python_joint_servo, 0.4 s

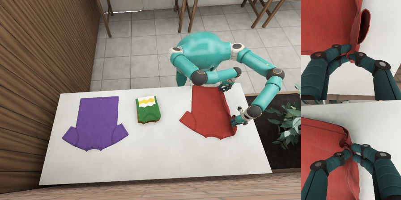R joints 142 18 -87 102 108 -73 21, 309 150 865, 1 2 -100, 1 100 2, 0, tips 0 -8 144, 12 8 146, -12 8 145. L joints 129 56 -93 77 107 -84 -43, 609 150 891, 2 -1 -100, 1 100 -1, 0, tips 0 3 141, 12 -7 144, -12 -7 144. Torso joints 353. Base. Camera 888 -434 1963, -43 -1 -90, 6 100 -4
right.servo_j([2.477, 0.317, -1.518, 1.779, 1.883, -1.283, 0.369])
right.gripper.move(0.000)
right.move_thumb(0.000, -0.008, 0.144)
right.move_index(0.012, 0.008, 0.146)
right.move_middle(-0.012, 0.008, 0.145)
left.servo_j([2.260, 0.972, -1.622, 1.351, 1.876, -1.461, -0.754])
left.gripper.move(0.000)
left.move_thumb(0.000, 0.003, 0.141)
left.move_index(0.012, -0.007, 0.144)
left.move_middle(-0.012, -0.007, 0.144)
torso.move(0.353)
base.move(0.000, 0.000, 0.000)

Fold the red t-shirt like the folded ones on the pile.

right.servo_j([2.476, 0.297, -1.518, 1.755, 1.885, -1.288, 0.365])
right.move_thumb(0.000, 0.000, 0.139)
right.move_index(0.012, 0.001, 0.142)
right.move_middle(-0.012, 0.001, 0.142)
left.move_thumb(0.000, -0.018, 0.127)
left.move_index(0.012, 0.012, 0.134)
left.move_middle(-0.012, 0.012, 0.134)
